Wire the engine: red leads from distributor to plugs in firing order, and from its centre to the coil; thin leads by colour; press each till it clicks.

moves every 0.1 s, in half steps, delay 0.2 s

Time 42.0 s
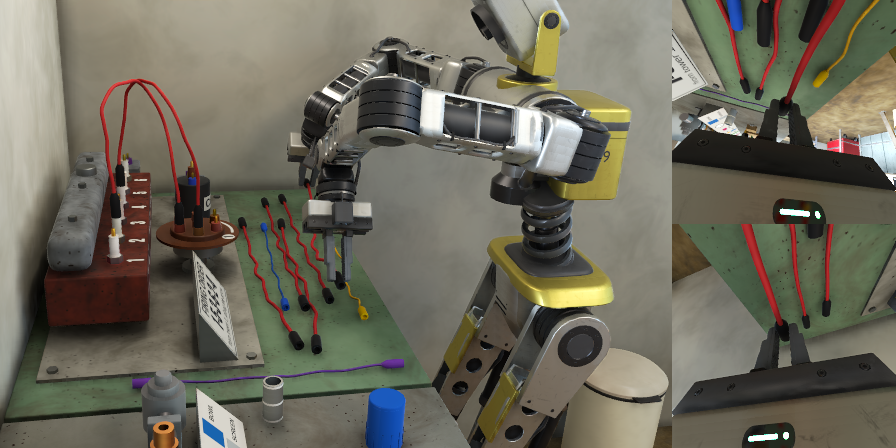C520 R486630668486589543401491488016e534564702 L505631540506583445596510525015e519553508

R438438496472520514500 L455448521520478523500
R429448497472520514500e490484492 L450456523520480523500
R423456497472520516500e485480489 L446464524520480523500
R417462497473520516500e483486488 L443470525519480525500
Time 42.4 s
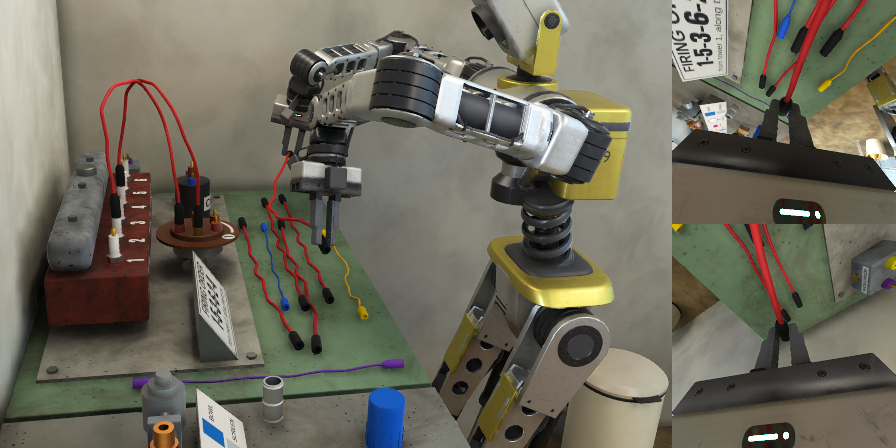C520 R475614668482595526402480506016e537561703 L496617544498591458588521542015e523546503

R414468499473518516500 L441474527521480526500
R412474498472518514500 L438478528521480524500
R410476497472520514500 L435484529520480523500
R408480497473520516500 L435488531519480525500
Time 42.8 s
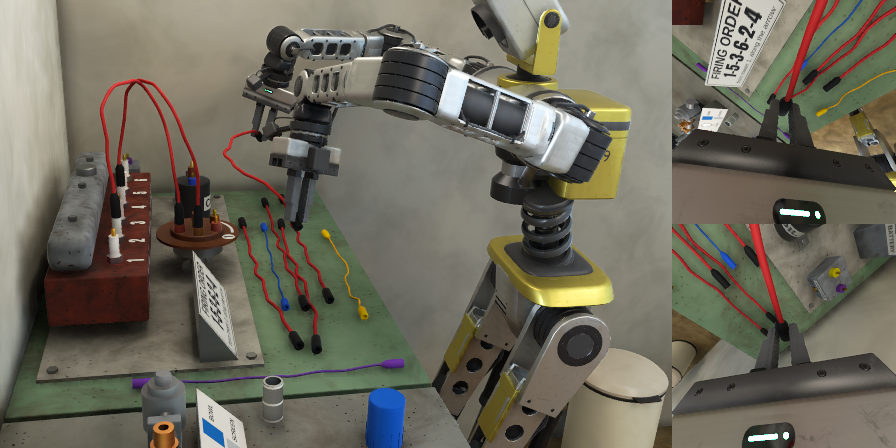C520 R457605667474596509407473525016e532558700 L484610550487595471576529559015e524543503

R408484497473520516500 L437488530519480525500
R413486496473520516500 L440490528521480524500e496500513
R415488495473520516500 L440492528521480524500e493504515
R418488494472520516500 L442490529519480525500e493506515
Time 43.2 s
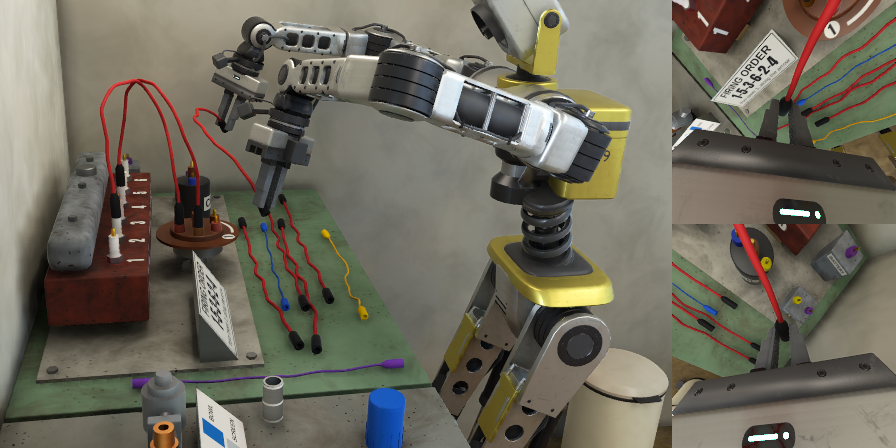C520 R437601667464593494416471545016e524558694 L470607556473595482559531574015e523544505

R422488493472520514500 L448492531519480525500
R429486491474520515500 L453490528519480525500
R437482485473520516500 L457486528520480523500
R446478473473520516500 L468480538519482525500
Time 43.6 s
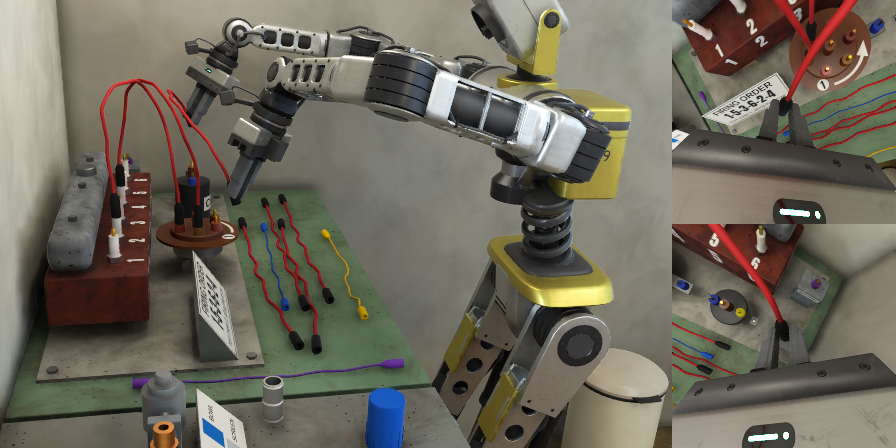C520 R419598665453586481427474563016e516560686 L458605563458590491541528587015e521546509

R450478460476518515500 L477478551517484525500
R460482438478516514500 L481484563517486525500
R469494422478516514500 L478496566516484527500
R474510413477516513500 L465518560517482525500
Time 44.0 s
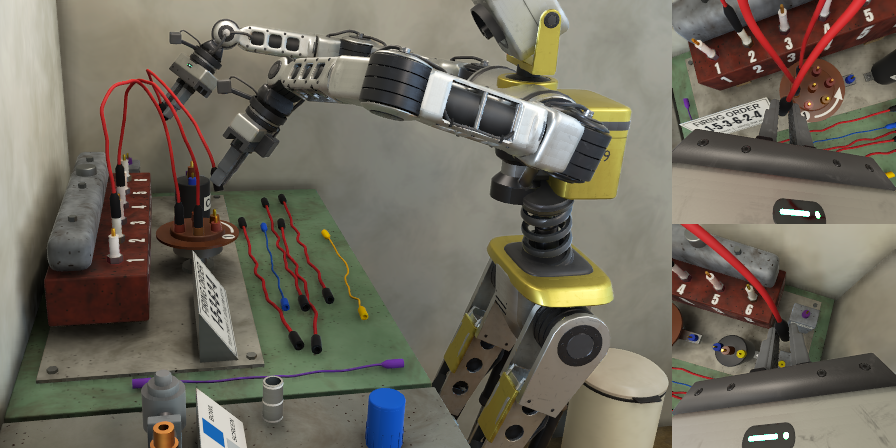C520 R407593660440575473440480577016e511561680 L450601571443582496524521595015e520546513

R475524416475516513500e493514489 L450536549520480522500
R470534427475518513500e487516481 L436546534521480520500
R462532443475518511500 L433546518518482516500
R465526465481514506500 L445538507513488511500
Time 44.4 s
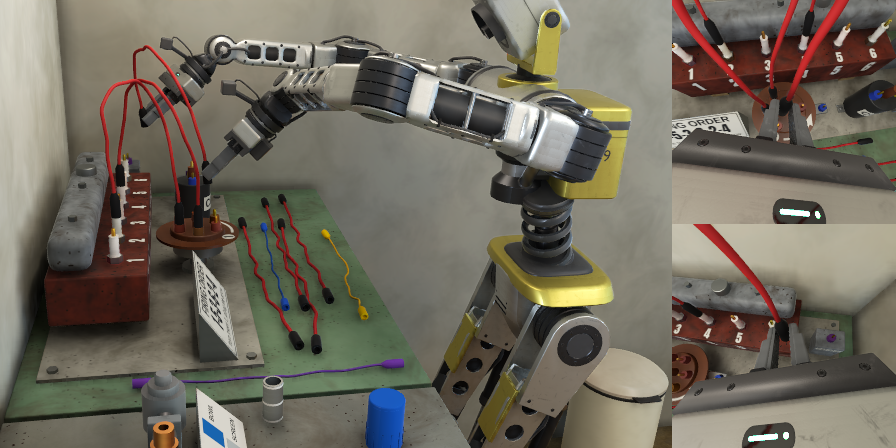C520 R401595642429564469452489587016e509564677 L442604584430571497508511599015e517551524

R474514483488508504500 L463522503508492507500
R487506496495504503500 L484510499505496504500
L496504499
hold
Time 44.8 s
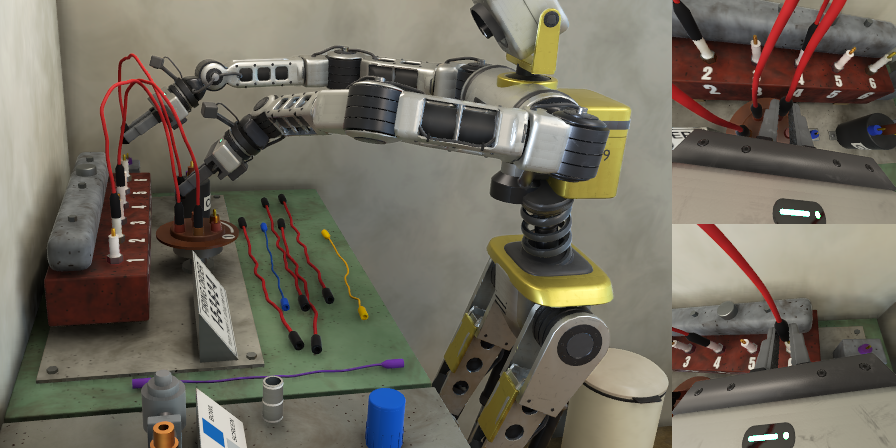C520 R393600633423555468461500592016e505568670 L431612587424565497497501600015e515560532

hold
hold
R500508500499500504500 L500508500499500502500
R500518500498500506500 L500520500
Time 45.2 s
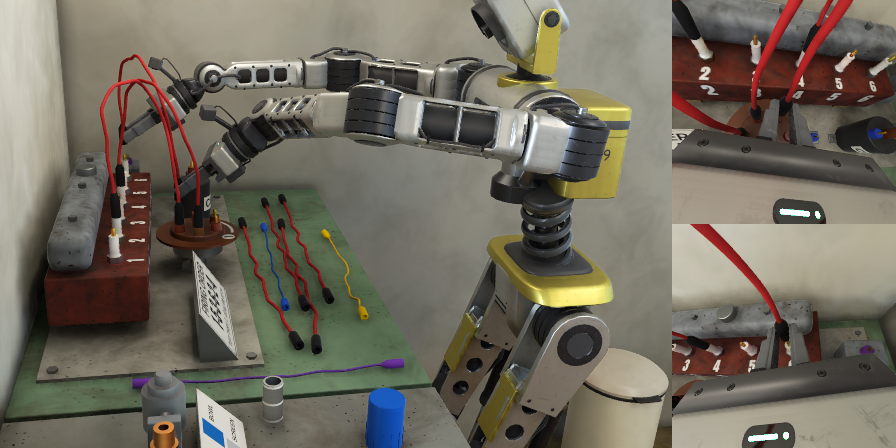C520 R393601633422555468462500593016e505568669 L430613587424564497497500600015e515561532

R500530500499500504500 L500530500499500502500
R499532502499500504500 L500532500
R500536500 L500534500
R500536500 L500536500
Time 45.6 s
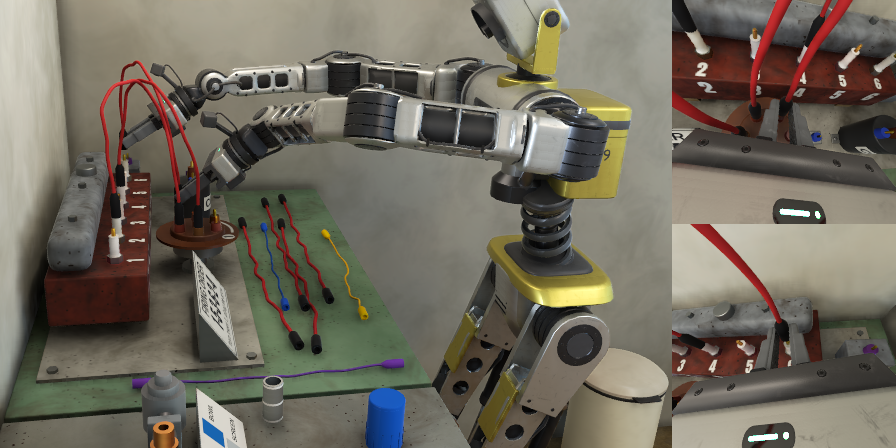C520 R393604633421552468462500593016e506571670 L430617587423563497496500600015e515563533

R500544500 L500542500
R500554500 L500552500
R499562502504500493500 L500552500
R497566501 L500558500
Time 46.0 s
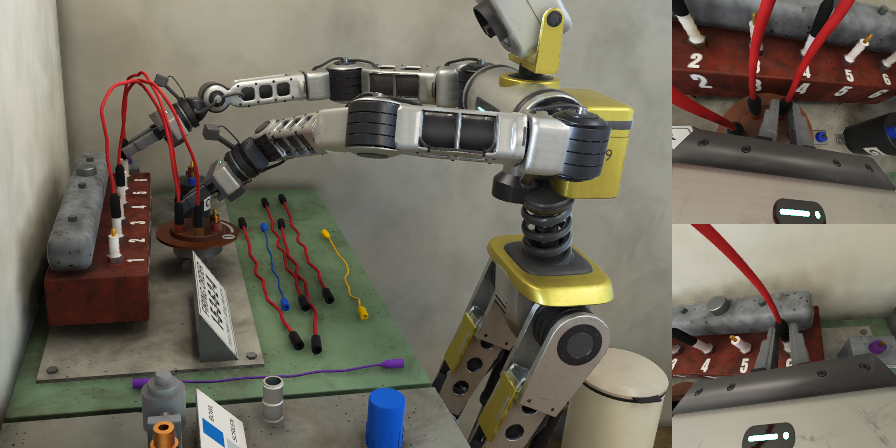C520 R393608633419548467462500593016e506574670 L430621587421561497496500600015e515567534

R500562500
hold
hold
R499546502 L500542500
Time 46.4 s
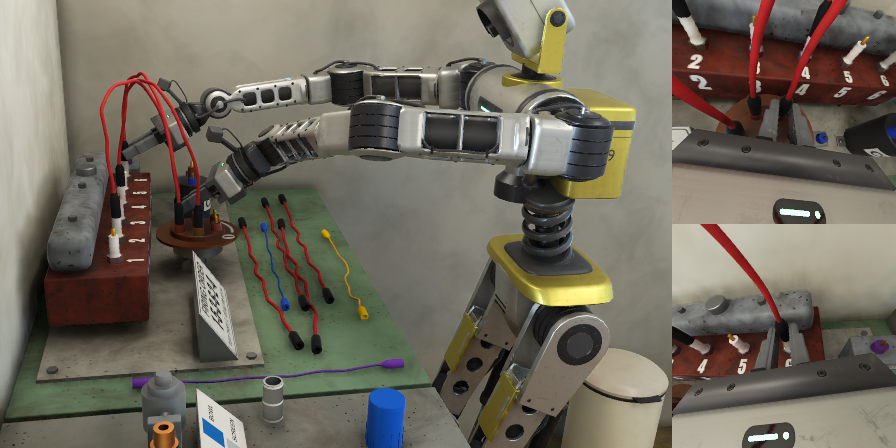C520 R393609633417545467463499593016e506576670 L430621587419558497496500600015e515568534

R499528502 L500524500
R500512500 L500510500
R500496500 L500498500e502482501
R500492500 L500494500e501484503
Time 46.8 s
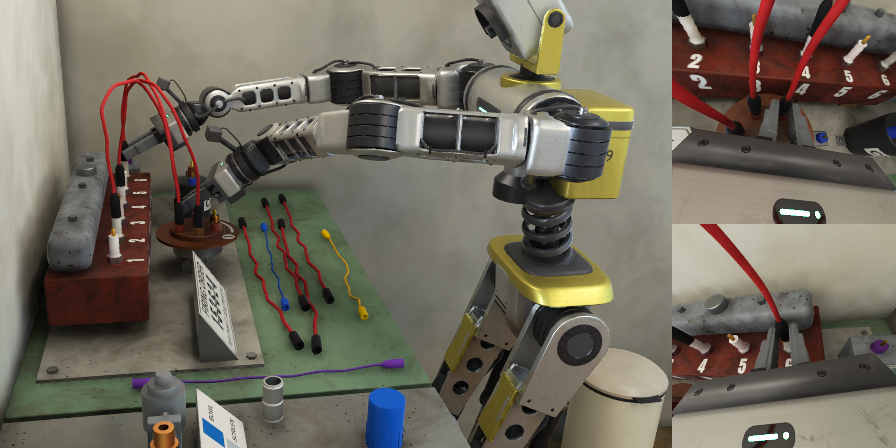C520 R393609633418548467462499593016e506575670 L430621587420560497496500600015e515567533

hold
hold
hold
R502498501500500500500 L502498501
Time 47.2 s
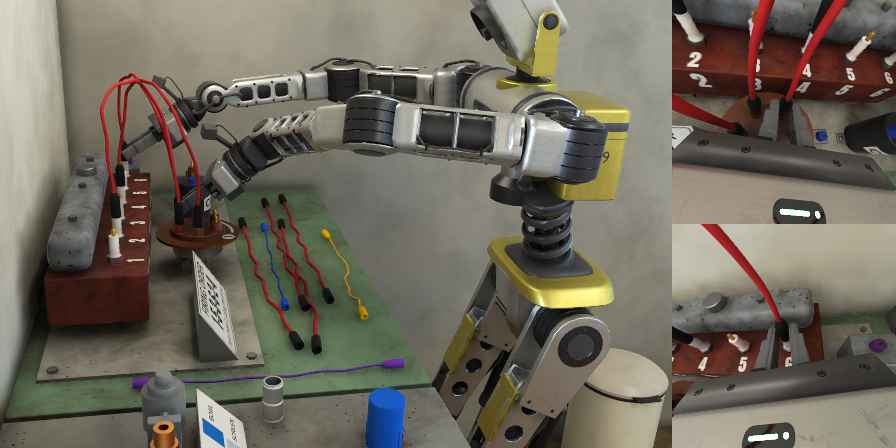C520 R393609633421552468462499593016e506573670 L430621587423564497496500600015e515565533

hold
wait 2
R502498501500500500510 L502498501500500500510
R502498501500500500508 L502498501500500500508
hold
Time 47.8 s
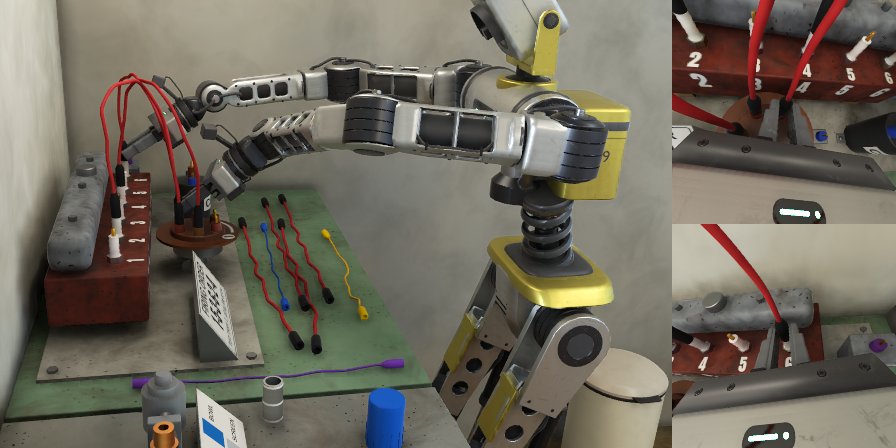C520 R393609633421552468462499593016e506573670 L430621587423564497496500600015e515565534

R500506500500500500500
R502502501 L503502499
R509492503 L508492501
R522486511502498501500 L516480501498502499500
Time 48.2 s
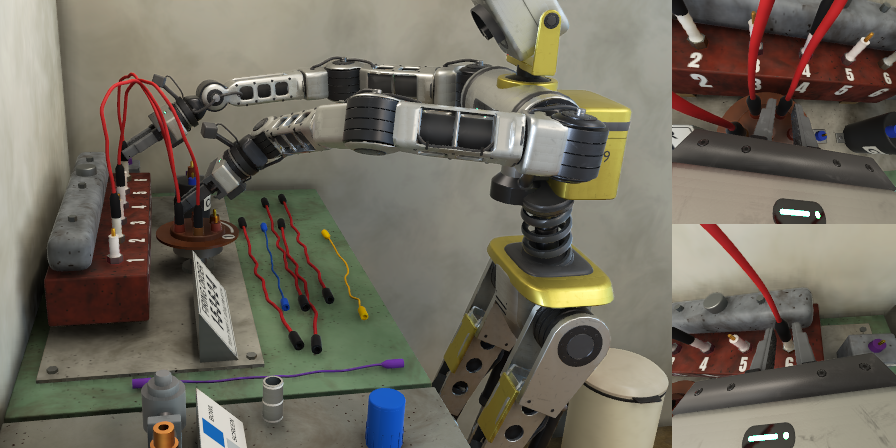C520 R393609633421552468462499593024e506573670 L430621587423564497496500600023e515565534

R538484519505496497500 L531472502497504497500
R551486525513492494500 L541468503492508491500
R559492530518486489500 L547464505489514484500
R565500534523484487500 L547464503485518480500
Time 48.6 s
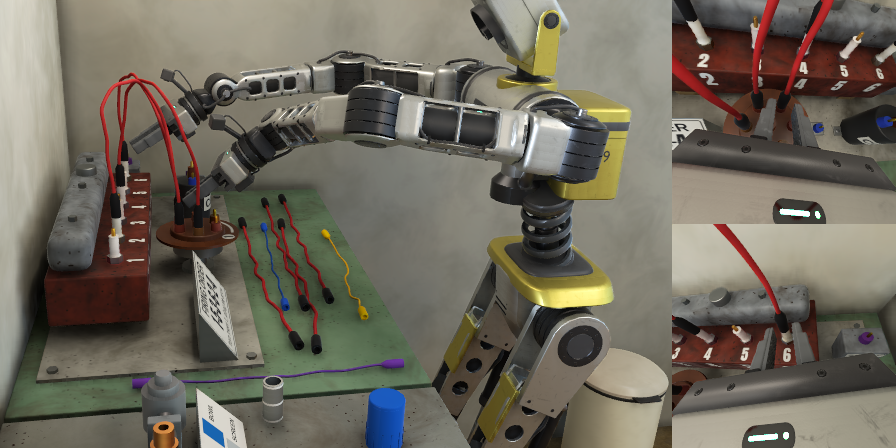C520 R399606636422554468460497592024e509571676 L435616587424565498499502600023e515561531

R566502537526482485500 L547468503486520478500
R566506537527480484500 L548474501485522476500
R564510536527480484500 L547478497483522475500
R559514537528480486500 L547482492484520478500
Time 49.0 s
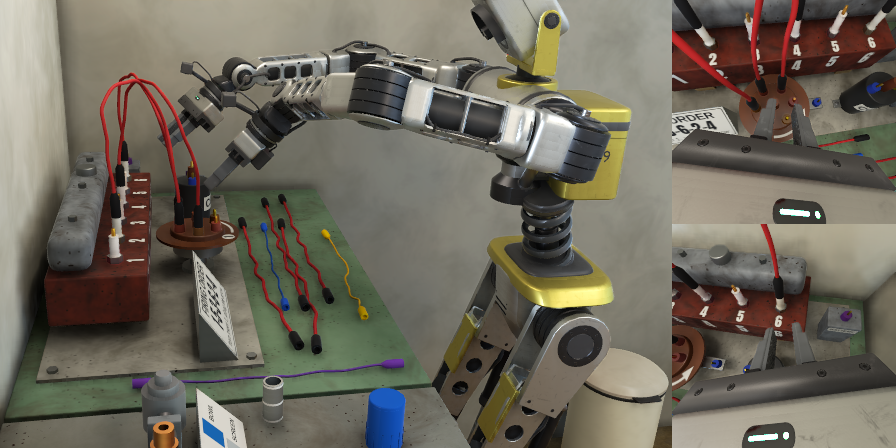C520 R413605644431566470449485584024e516566687 L446608588434575500514512598023e516553527

R558514536528480486500 L546490490484520478500
R558516536527482484500 L545494485482520477500
R556518535527482484500 L547498484482520477500
R556522535528480484500 L546502484484520478500
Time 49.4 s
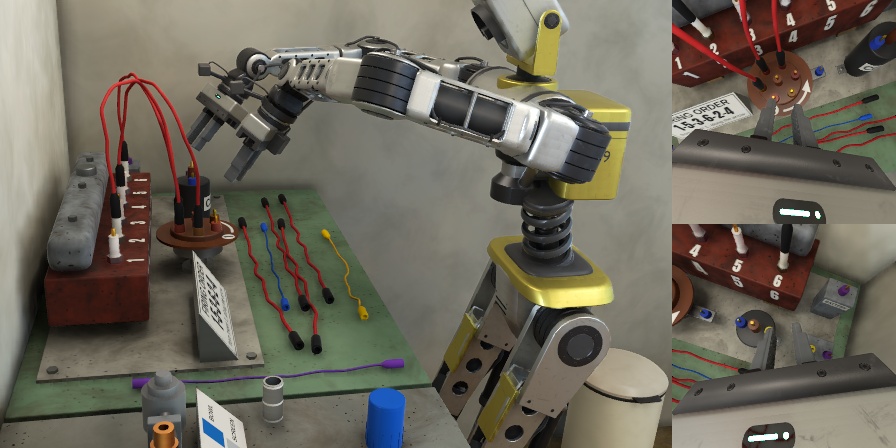C520 R426608652444579476435475572024e523564694 L456605586448586499532520593023e518548523

R554522535528480484500 L545508479485520476500
R550524534526482485500 L546512477483520475500
R548524533526482485500 L546516477482520477500
R547524535528482484500 L544518477482520477500
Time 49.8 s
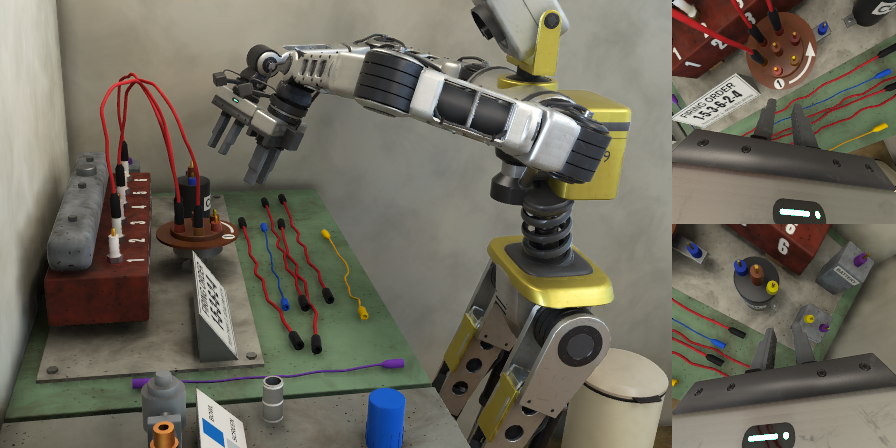C520 R438613660456589486422470555024e527564697 L466606582464593495549524584023e518547521

R546526534528480484500e514494509 L543522472482520477500
R544528534526480485500e509494505 L541526472482520477500
R542530533526482485500 L541530472482520477500e500504500
R542530533528482484500 L541532472482520479500e497504501
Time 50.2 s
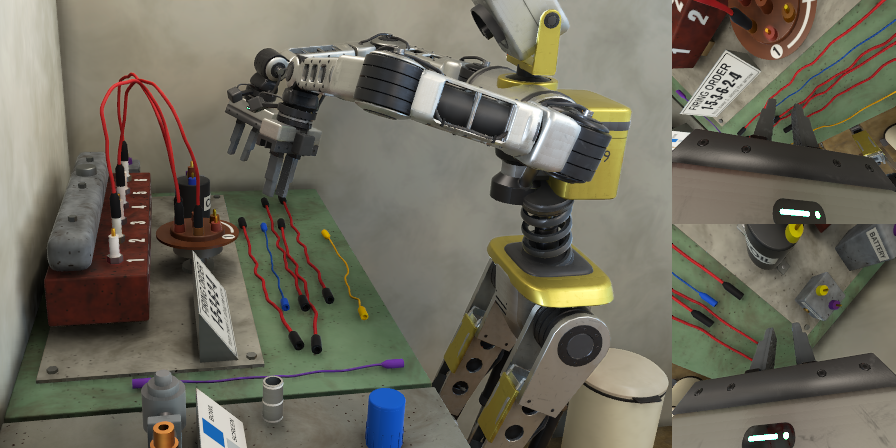C520 R449618667467595500412470537024e531563700 L476610576478597487566524571023e518547519

R540530532528482484500 L540534473482520479500
R538532532526482485500 L539540471482520477500
R536532531526480485500 L537542472482520477500
R534532530528480486500 L537542472482520479500
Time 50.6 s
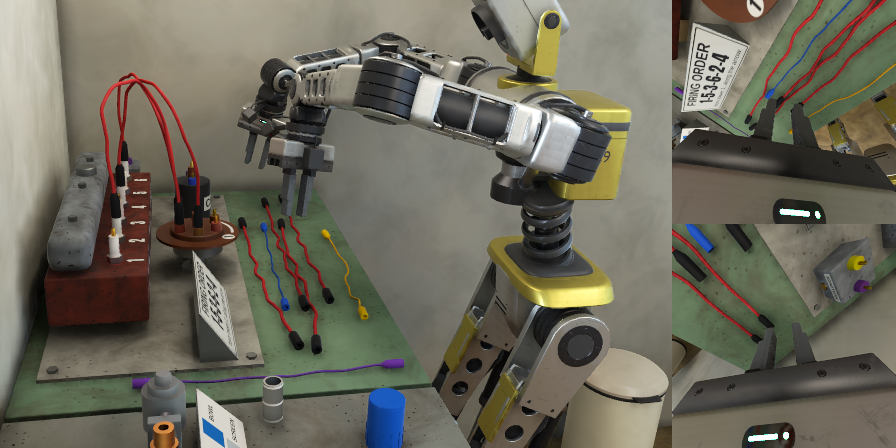C520 R458625674477596516405474518024e532562701 L485618570492597476580521557023e518549519

R532532530528482484500 L537544472482520479500
R530532531528482484500 L534548473482520479500
R528534530526482485500 L532550475482520479500
R527534528526482485500 L530550479482520479500
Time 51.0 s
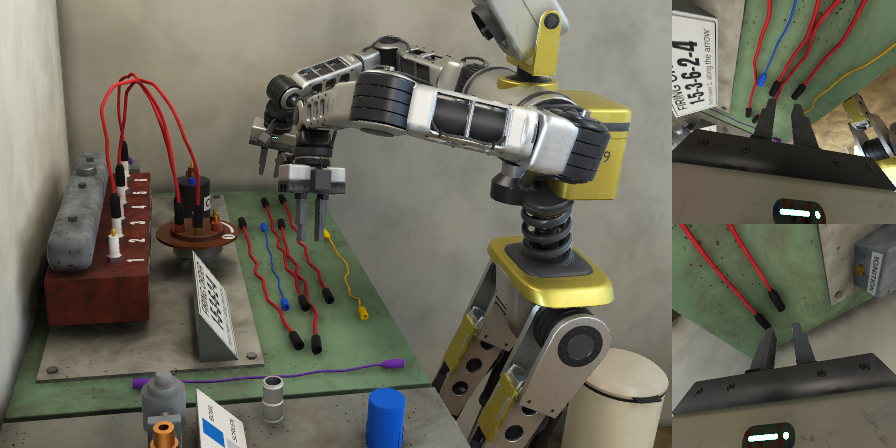C520 R465632681484593533401484499024e533564701 L493627564503593463590514541023e517554520

R523530527525482487500 L528548480484518480500
R518526523523484489500 L523542482487516483500
R516520516516490491500 L515530486489512488500
R509512509508494494500 L509518492494508494500
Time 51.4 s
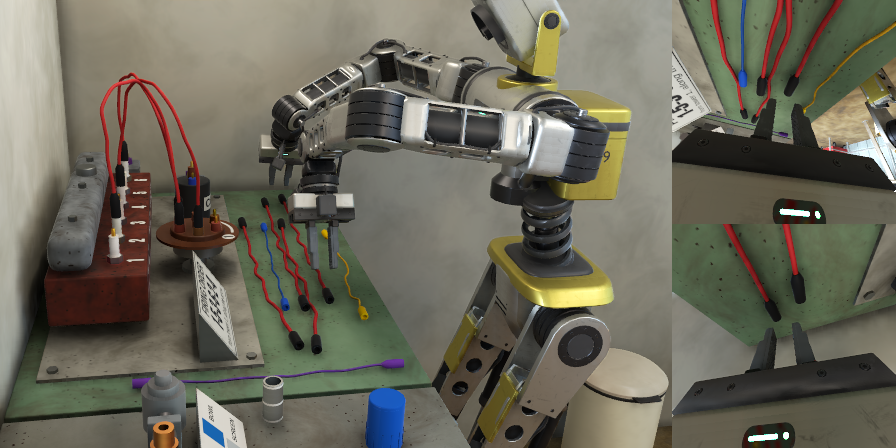C520 R470639687488587548402495483024e532566701 L499638559510586451596503526023e515561523

hold
hold
R500500500500500500500 L500500500500500500500
hold
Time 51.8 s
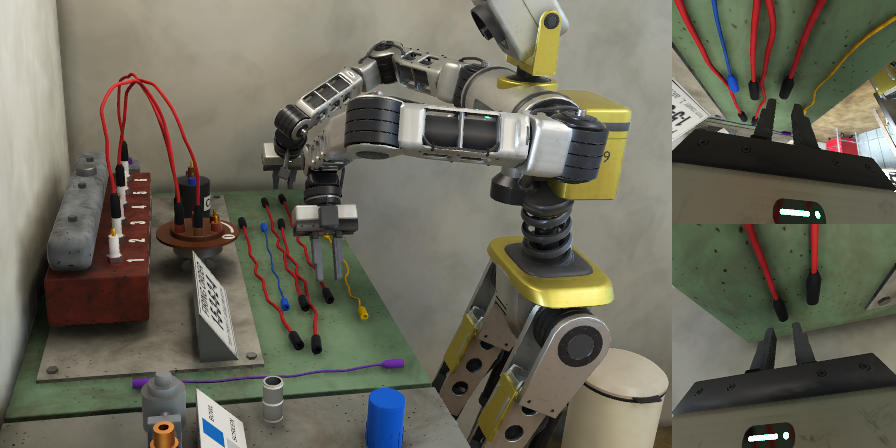C520 R472641689489584553402500479024e531566700 L501641558511584447598500521023e515564525

R500504500 L500504500
R501512498 L500512500
R501522498 L500522500500502500500
R501530498500498500500 L500530500
R501530498 L500532500
R499524497 L501524498
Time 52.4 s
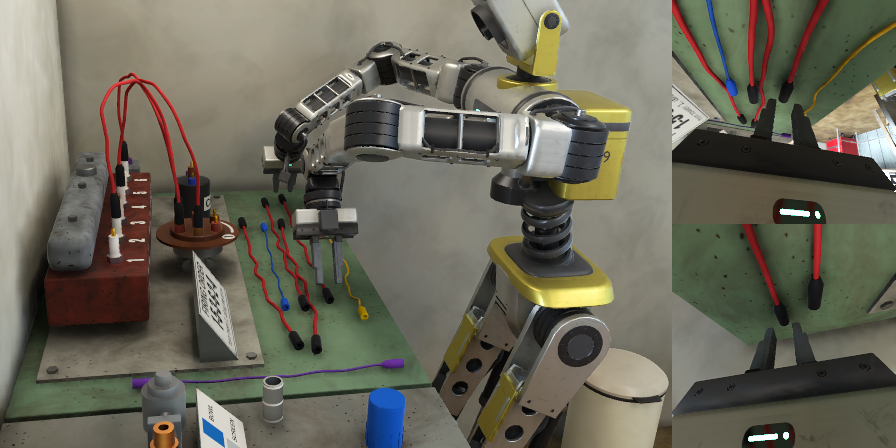C520 R472644689489584553402500479024e530567700 L501644558511584447598500521023e515565526

R500516500 L500514500
L498506499
L500502500
hold
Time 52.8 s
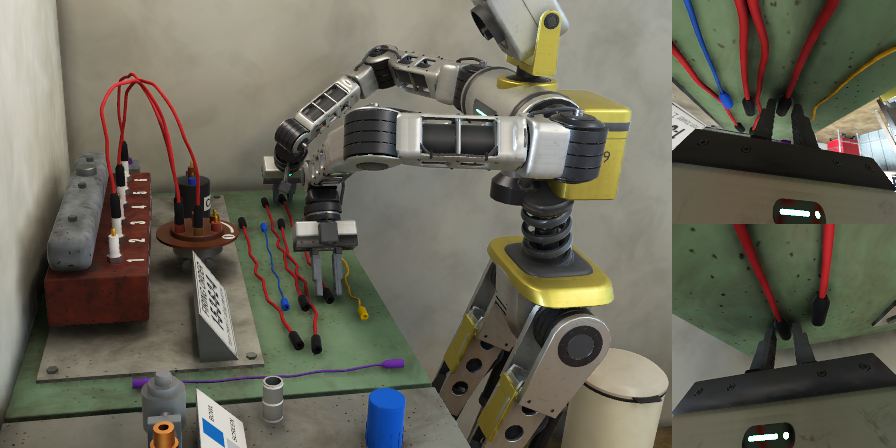C520 R472649689488584553402500478024e529569699 L501649558511584447598500520023e514568526

hold
R500500500500500500477 L500500500500500500477
hold
hold
hold
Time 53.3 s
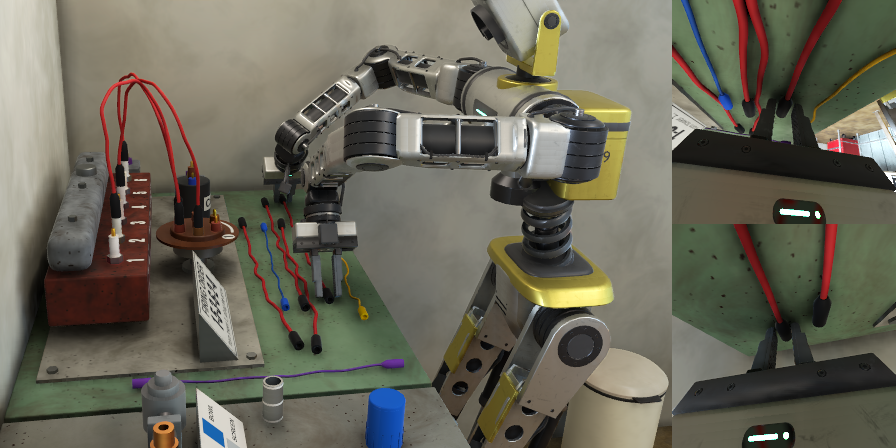C520 R472649689488584553402500478016e529569699 L501649558511584447598500520016e514569526

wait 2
R499488497 L499488502
R499474496499502502500 L499474504502500501500
R498450493494504504500 L498454506506500502500
R495430490488508504500 L497438508512498502500
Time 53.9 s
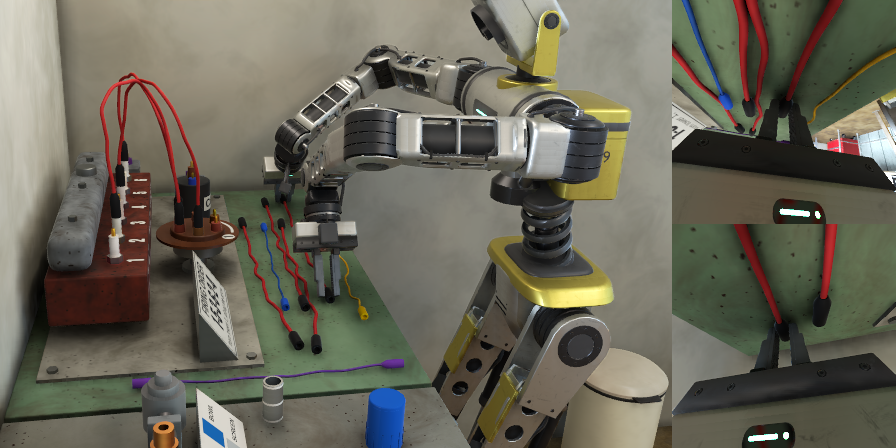C520 R472648689488584553402500478016e529569699 L501648558511584447598500520016e515568526

R488416485480512508500 L496428507522498505500
R481410481473516510500 L494424506527498509500
R472412478471518511500 L491428508528496509500
R462420475471518511500 L488436511529496508500
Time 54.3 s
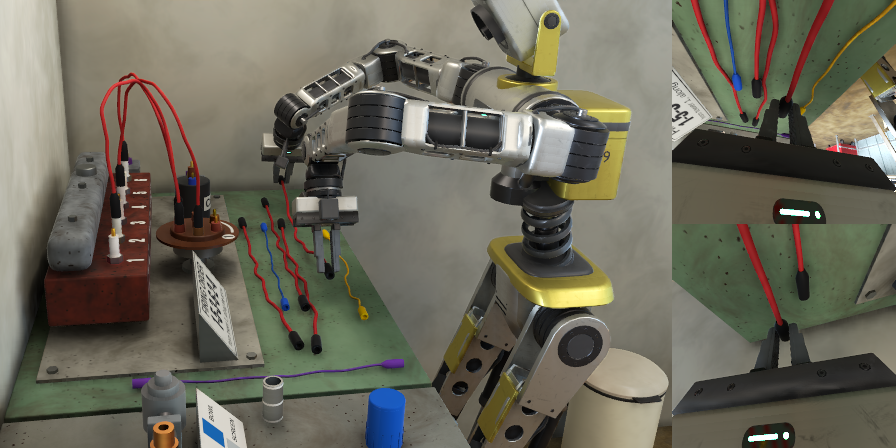C520 R471634686487588546401494484016e533565702 L500636559509589455598501521016e516560520

R453430470471518511500 L484444509529498508500
R446438467470520513500 L482450511529498508500
R439448463470520513500e473478478 L481456513531496508500
R431456460468518513500 L479464512530496510500e519492456
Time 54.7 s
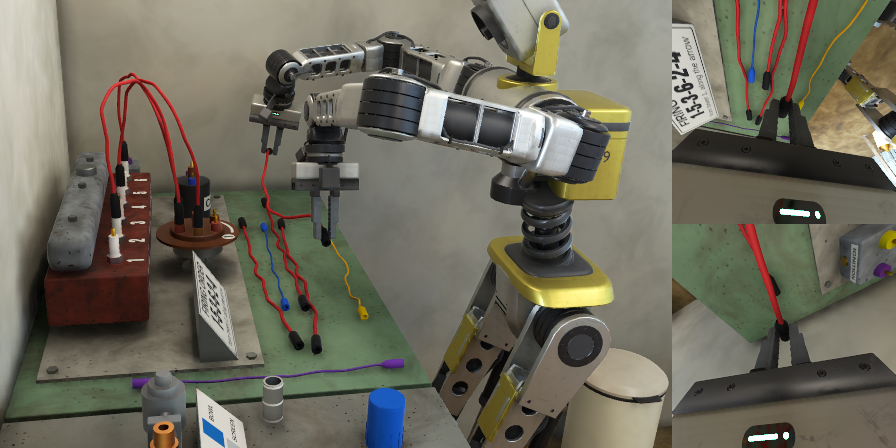C520 R463616681484595527401484500016e534562702 L498621561503597476597503524016e519552508

R428462457468518515500 L479470512530498510500e517496461
R426468456470518515500 L477472511530498510500e517502461
R424474456470520513500 L477478513531498508500
R423478453470520513500 L475480513531496508500
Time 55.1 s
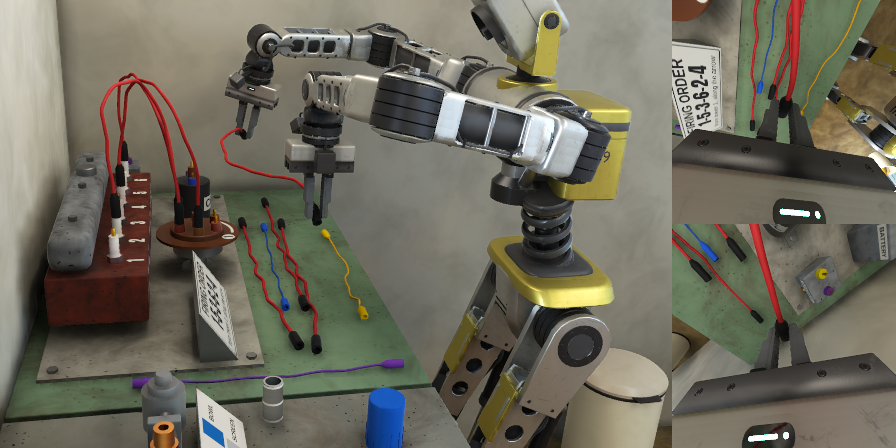C520 R448606672478597507405477520016e527557696 L493613564497600498596504526016e523551499

R425482452470518513500 L475484513529496508500
R427482453470518515500 L475484513528498509500
R429484455470520515500 L473486512530498510500
R432486456470520513500 L473486510530498510500
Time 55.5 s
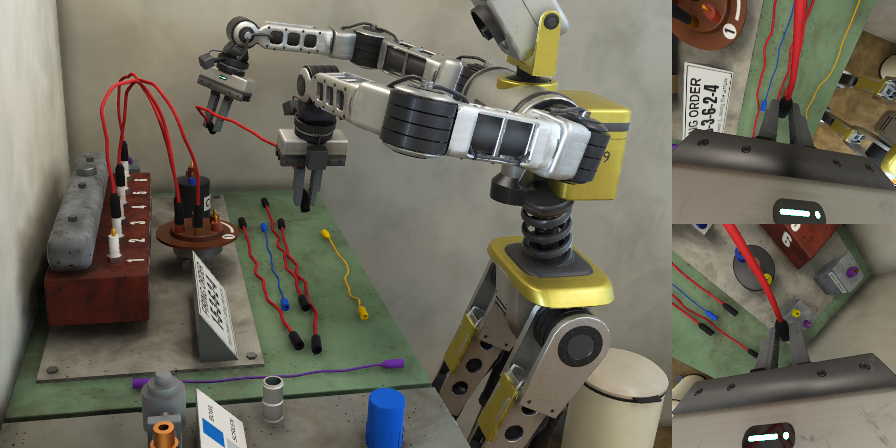C520 R432601662468594489411475539016e518557688 L488608567490597521595503530016e527554491

R439484456470518513500 L475486511530496510500
R445482456468518515500 L473486512531496508500
R451484452470520513500 L465488516531498508500
R455486445470520513500 L453492520528498509500
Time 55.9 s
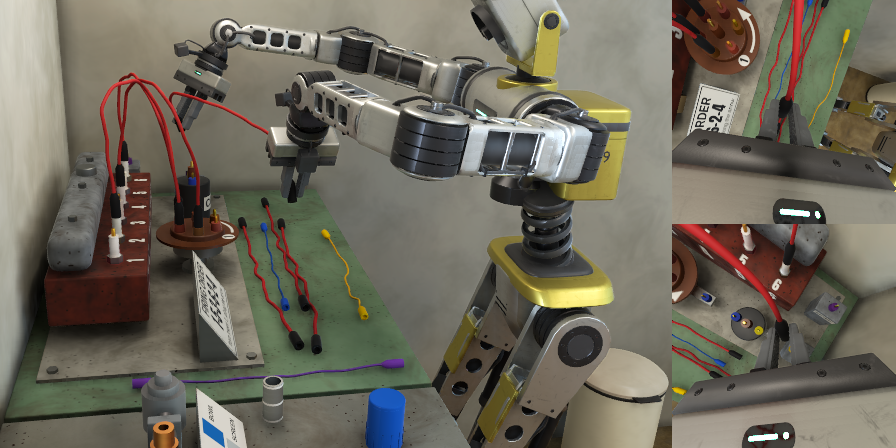C520 R417597652457586473421477557016e511559679 L482605569482589542595504532016e530559485

R464494431472518514500 L434498527528498509500
R472502421473516512500 L419508534527498509500
R476512414473516512500 L412522542527496509500
R477518412473516512500 L415530547527496509500
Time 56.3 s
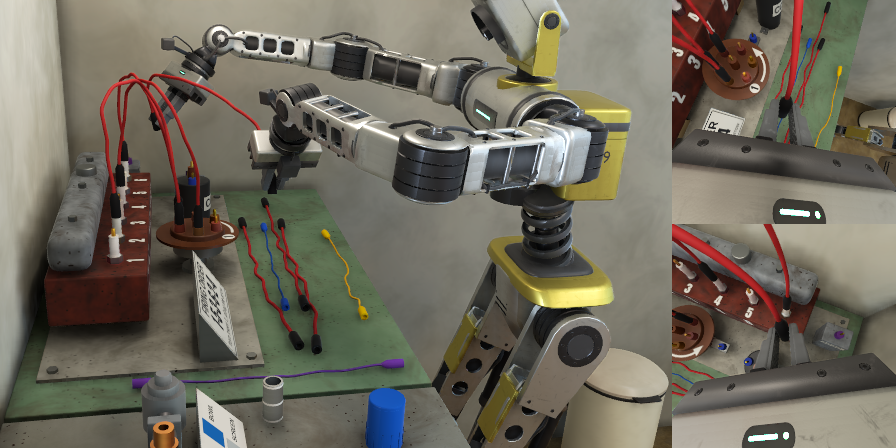C520 R407595639444574463432485572016e508562675 L472603574476576560594502535016e530567484

R475520418475514511500 L423534552525498508500
R472518427478514508500 L434530554521498507500
R473514447485510508500 L451524545515498505500
R480510466490506505500 L470514532509498503500
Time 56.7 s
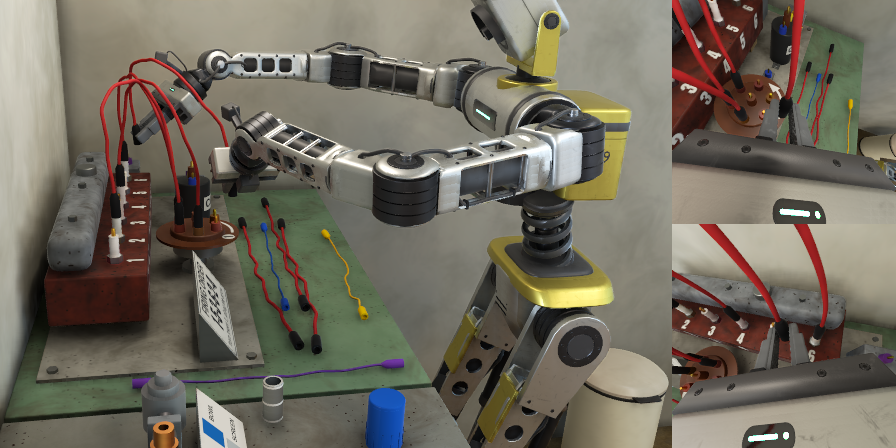C520 R402598621433560456442495581016e506567671 L454609584471562573593501537016e523579495

R491504484 L487506519
hold
L502500501500500500500
hold
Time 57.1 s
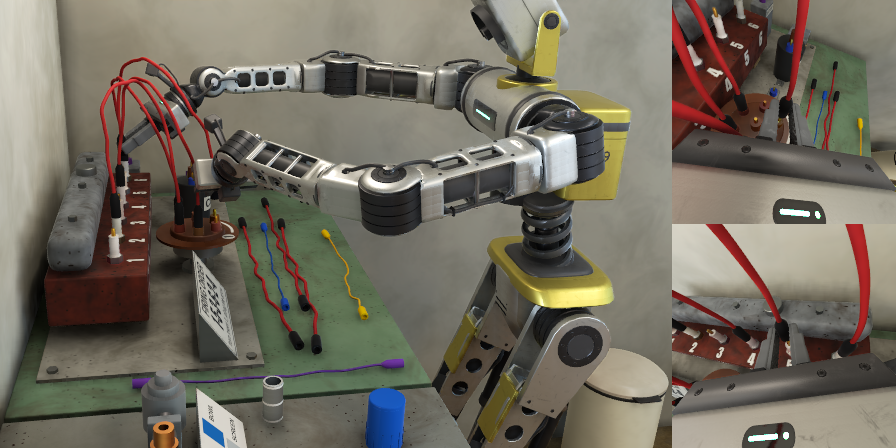C520 R397600612429554455447500585016e503569665 L446613591468555578593500538016e520584504

hold
R500508500499500504500 L499510502
R500520500498500506500 L499520502499500502500
R499530502498500506500 L499530504
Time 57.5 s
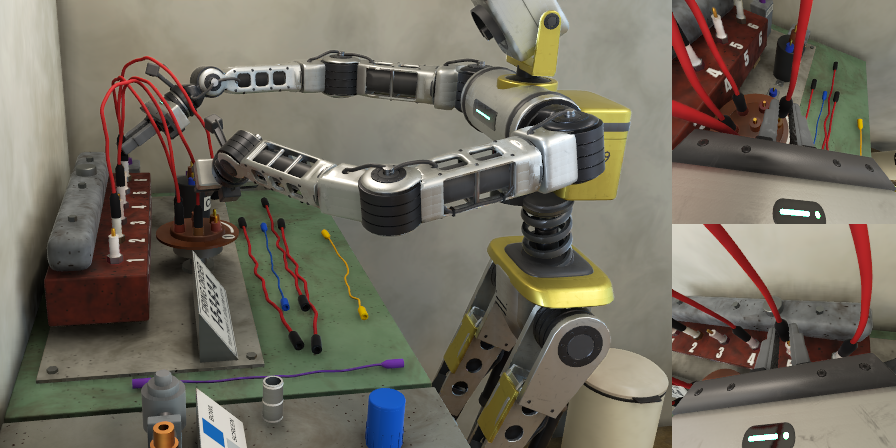C520 R398600612429554455447500584016e503569665 L446613591468555578593500538016e520584504

R499534502498500506500 L499536504
R500536500 L499538502
R500536500 L502538501
R498546499 L501552503
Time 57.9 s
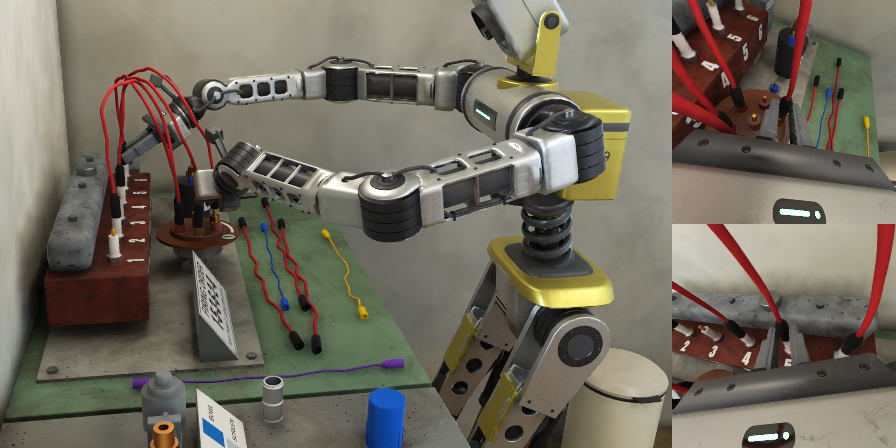C520 R397606612427551454447499584016e504573666 L446618591468554577592501538016e521587505

R498556499 L501558504
R500564500 L501566504
R500570500 L500566506
R500570500 L500568506
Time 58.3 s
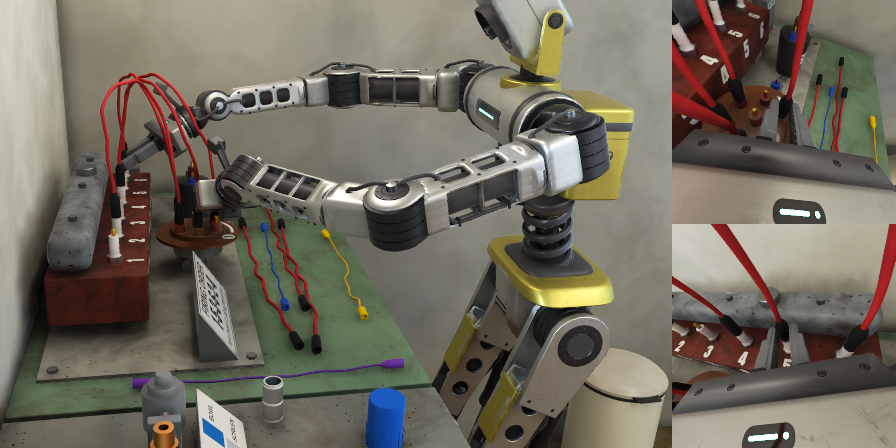C520 R397608612424546454447498585016e504576666 L446621591466551579592502539016e522591505

hold
hold
R500546500e497492495 L501550504
R500528500 L500532506
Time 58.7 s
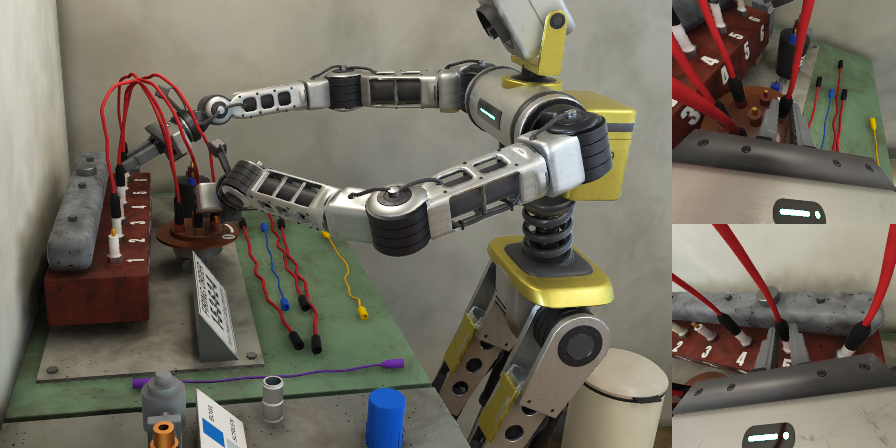C520 R397609612423544454447498585016e504578666 L446621591465549580592502539016e522592505

R500512500 L500514506
R500496500 L500498506e492474504
R500492500 L501494504e492476504
hold
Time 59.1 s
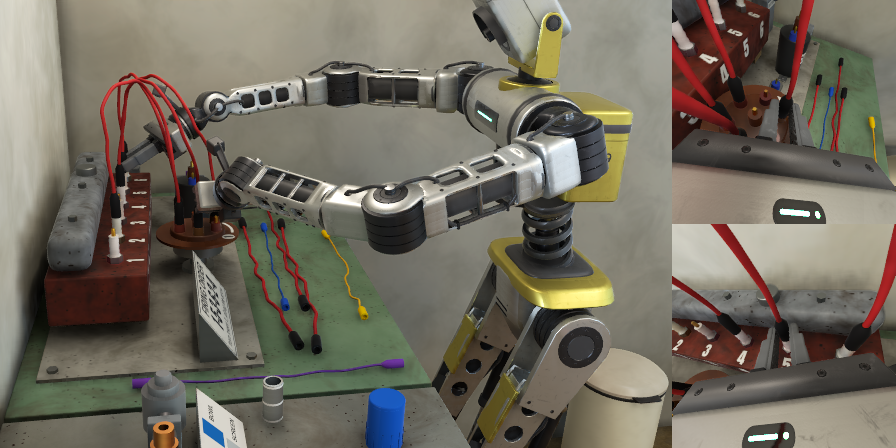C520 R397609612425548454447498585016e504575666 L446621591467552579592501539016e522591505

hold
hold
R502498501500500500500 L502498501500500500500
hold
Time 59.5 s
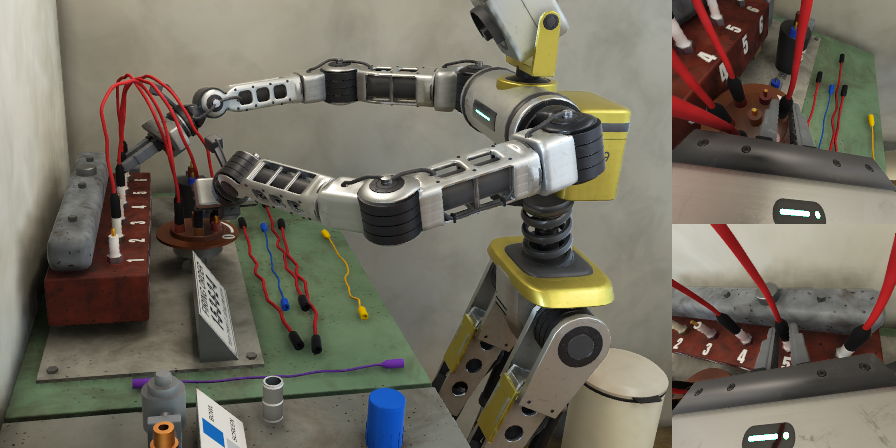C520 R397609612427551454446499584016e504573666 L446621591468555577592500538016e521588505

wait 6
R502498501500500500510 L502498501500500500510
R502498501500500500508 L502498501500500500508
L501500498
R503500503 L502500494
R510492508499500502500 L503492491
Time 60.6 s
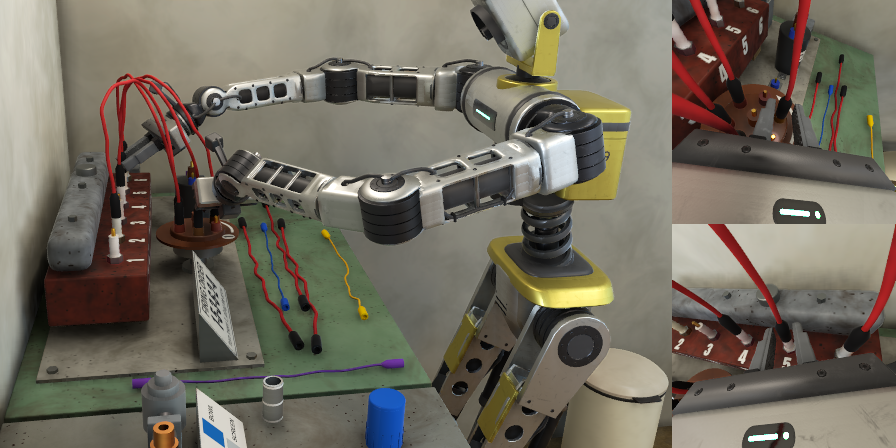C520 R397608612427551454446499584024e504573665 L446621591468555577592500538024e521588505

R523484514504498501500 L511484480496502501500
R537484521509496497500 L518482464492502499500
R547490524515492492500 L525484451484502497500
R552496526521488488500 L529490444477504494500
